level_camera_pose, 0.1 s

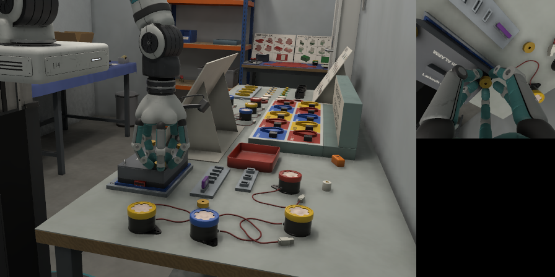R -92 295 840, 0 100 0, -50 0 -87, 31, tips 0 -23 147, 22 -7 147, 14 19 146, -14 19 147, -22 -7 147. Base. Camera 1168, 1 28 96, 100 -4 0
R477574460500600500450500413031t500500500i500500500m500500500r500500500l500500500 B500500500

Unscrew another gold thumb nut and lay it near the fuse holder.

R477574460500600499416500446031
